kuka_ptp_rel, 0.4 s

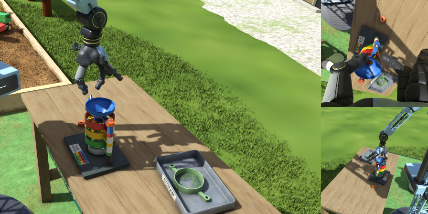R joints -36 24 28 126 -21 35 -4, 320 439 1029, 1 0 -100, 12 99 0, 40, tips 0 -33 176, 30 123 159, 0 31 178, -30 125 157. Torso joints 584. Base. Camera 1096 -392 1652, -41 75 -52, 83 54 12

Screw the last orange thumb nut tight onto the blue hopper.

PTP_REL {A1 -2.35, A2 1.14, A3 3.87, A4 0.47, A5 -3.61, A6 -0.14, A7 -7.16}
GRIP(40.1)
